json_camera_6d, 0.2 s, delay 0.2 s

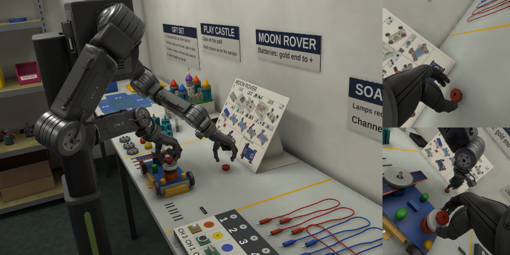R -78 110 1250, 10 93 34, 86 -25 44, 35, tips 12 15 104, 20 63 105, 5 63 105, -8 34 55, -18 33 50. L 129 118 1375, 9 93 35, -100 9 2, 42, tips 12 -12 105, 20 -66 105, 5 -66 105, -9 -34 55, -18 -33 50. Base. Camera 1451, -9 -93 -35
{"right": {"position": [-0.078, 0.110, 1.250], "rotation": [-0.500, -0.254, 0.828, 0.861, -0.252, 0.442], "gripper": 0.035, "thumb": [0.012, 0.015, 0.104], "index": [0.020, 0.063, 0.105], "middle": [0.005, 0.063, 0.105], "ring": [-0.008, 0.034, 0.055], "little": [-0.018, 0.033, 0.050]}, "left": {"position": [0.129, 0.118, 1.375], "rotation": [0.018, 0.348, -0.937, -0.995, 0.094, 0.015], "gripper": 0.042, "thumb": [0.012, -0.012, 0.105], "index": [0.020, -0.066, 0.105], "middle": [0.005, -0.066, 0.105], "ring": [-0.009, -0.034, 0.055], "little": [-0.018, -0.033, 0.050]}, "base": [0.000, 0.000, 0.000]}

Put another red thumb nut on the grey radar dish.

{"right": {"position": [-0.078, 0.110, 1.250], "rotation": [-0.501, -0.253, 0.828, 0.860, -0.253, 0.443], "gripper": 0.036, "thumb": [0.012, 0.015, 0.104], "index": [0.020, 0.064, 0.105], "middle": [0.005, 0.062, 0.104], "ring": [-0.008, 0.034, 0.055], "little": [-0.018, 0.032, 0.050]}, "left": {"position": [0.129, 0.122, 1.379], "rotation": [0.018, 0.349, -0.937, -0.996, 0.093, 0.015], "gripper": 0.042, "thumb": [0.012, -0.012, 0.105], "index": [0.020, -0.066, 0.106], "middle": [0.005, -0.066, 0.105], "ring": [-0.009, -0.034, 0.056], "little": [-0.018, -0.033, 0.050]}, "base": [0.000, 0.000, 0.000]}
